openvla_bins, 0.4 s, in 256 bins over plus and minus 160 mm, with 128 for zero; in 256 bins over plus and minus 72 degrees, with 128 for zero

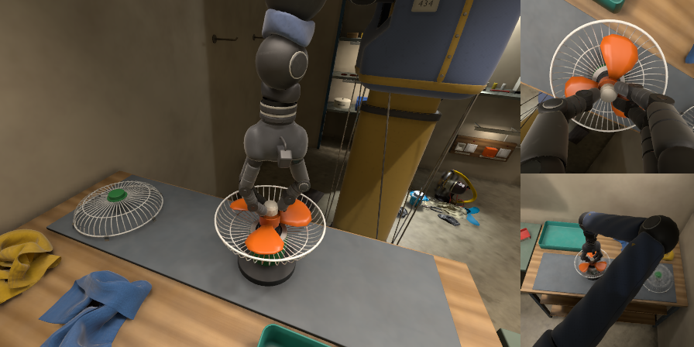R 24 59 496, -3 85 53, -100 1 -6, 20, tips 0 -22 176, 15 21 178, -15 20 178. Base. Camera 490, 4 -86 -51

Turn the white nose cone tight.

127 129 127 125 194 169 9 128 128 128 128 127 128 128 128 128 128 128 128
